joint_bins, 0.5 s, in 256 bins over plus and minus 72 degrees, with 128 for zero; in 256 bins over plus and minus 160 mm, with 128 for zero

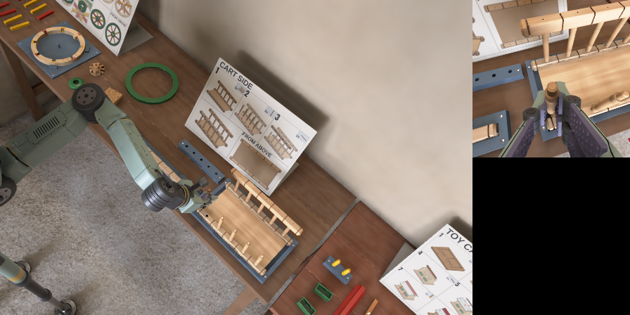R joints 7 106 84 105 115 90 -87, 604 -492 106, 62 -29 -73, -43 -90 0, 10. Torso joints 541. Base. Camera 128 -698 1213, 50 17 -85, 56 -81 17

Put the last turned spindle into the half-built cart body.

135 126 133 126 131 128 123 0 128 128 128 128
